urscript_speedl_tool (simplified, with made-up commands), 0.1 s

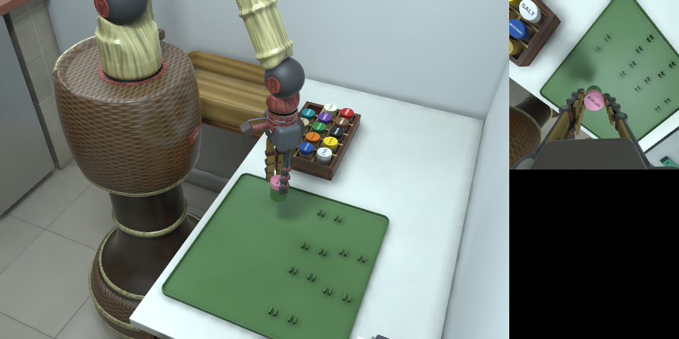R 62 814 880, 0 100 -1, 35 -1 -94, 39. Camera 1702, 0 66 75, 100 0 0

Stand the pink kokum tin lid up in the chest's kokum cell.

speedl(in_tool([0.144, -0.185, 0.000, 0.00, 0.00, 0.00]), a=5)
rq_move(186)
